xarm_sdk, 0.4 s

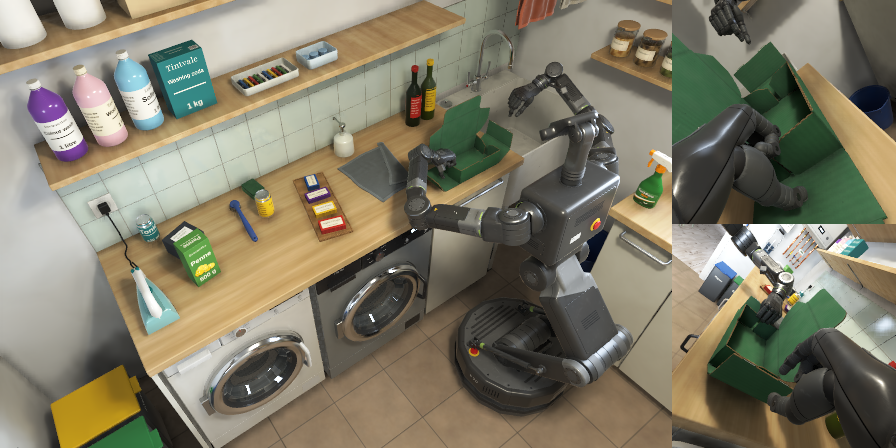R 516 -349 171, 14 37 -92, 10 92 39, 14, tips 15 27 124, 15 68 126, 6 43 75, -10 41 66, -21 39 59. L 526 -4 35, -2 -32 -95, 2 95 -32, 20, tips 15 -6 125, 21 -42 64, 5 -40 64, -9 -37 59, -22 -38 55. Base. Camera -590 1220 1401, 61 -35 -72, -56 -82 -8
right.set_servo_cartesian([516.1, -349.3, 171.5, 157.2, 5.3, 171.6])
right.set_gripper_position(124)
right.move_thumb(15.1, 26.6, 124.4)
right.move_index(14.9, 68.1, 125.8)
right.move_middle(6.4, 43.1, 74.9)
right.move_ring(-9.9, 40.6, 66.0)
right.move_little(-21.5, 39.4, 59.4)
left.set_servo_cartesian([526.4, -4.3, 35.0, -161.2, -0.8, 178.7])
left.set_gripper_position(180)
left.move_thumb(15.2, -5.9, 124.7)
left.move_index(20.9, -42.4, 63.6)
left.move_middle(5.0, -40.1, 63.5)
left.move_ring(-9.4, -36.9, 59.3)
left.move_little(-22.0, -37.8, 54.8)
base.move(0.0, 0.0, 0.0)

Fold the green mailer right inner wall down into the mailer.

right.set_servo_cartesian([516.8, -349.4, 171.1, 157.2, 5.3, 171.6])
right.set_gripper_position(850)
right.move_thumb(15.5, -12.2, 123.4)
right.move_index(21.7, 104.6, 124.8)
right.move_middle(7.0, 99.8, 125.7)
right.move_ring(-9.9, 40.6, 65.7)
right.move_little(-21.1, 39.5, 59.3)
left.set_servo_cartesian([526.9, -3.4, 27.0, -161.6, -1.8, 178.9])
left.set_gripper_position(186)
left.move_thumb(15.2, -5.6, 124.7)
left.move_index(20.9, -42.3, 63.9)
left.move_middle(5.0, -39.2, 64.5)
left.move_ring(-9.2, -36.9, 60.0)
left.move_little(-21.8, -37.9, 54.8)
